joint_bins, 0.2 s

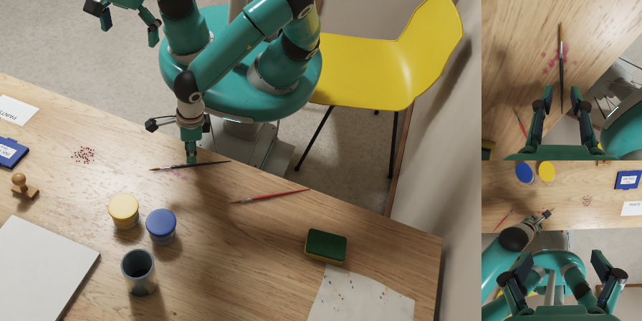R joints -31 31 49 -18 110 26, 468 -87 388, 0 0 -100, 0 -100 0, 96. L joints -24 38 104 -25 49 163, 459 44 64, -1 0 -100, -86 -52 0, 32. Torso joints 415. Camera 1091 351 968, -58 -16 -80, -37 92 9

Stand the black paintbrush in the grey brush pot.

128 128 128 128 128 128 255 128 130 128 128 126 134 86 128
